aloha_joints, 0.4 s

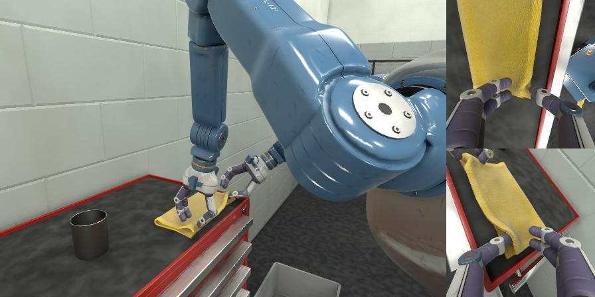R joints 102 -22 50 79 -48 -62, 677 169 42, 14 79 -59, 83 23 50, 28, tips 0 -23 146, 12 22 146, -12 22 147. L joints 139 14 114 -54 -21 86, 518 312 38, 14 15 -98, -69 -70 -20, 28, tips 0 23 145, 12 -22 147, -12 -22 147. Torso joints 833. Camera -124 415 389, 93 -26 -24, -27 -96 1
[2.421, 0.236, 1.990, -0.939, -0.373, 1.500, 0.22, 0.000, 0.023, 0.145, 0.012, -0.022, 0.147, -0.012, -0.022, 0.147, 1.784, -0.388, 0.875, 1.377, -0.830, -1.088, 0.22, 0.000, -0.023, 0.146, 0.012, 0.022, 0.146, -0.012, 0.022, 0.147, 0.833]

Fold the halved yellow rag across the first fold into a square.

[2.503, 0.285, 1.992, -0.793, -0.437, 1.066, 0.25, 0.000, 0.026, 0.145, 0.012, -0.025, 0.147, -0.012, -0.025, 0.147, 1.918, -0.372, 1.027, 1.404, -0.872, -1.124, 0.22, 0.000, -0.023, 0.146, 0.012, 0.022, 0.146, -0.012, 0.022, 0.147, 0.833]
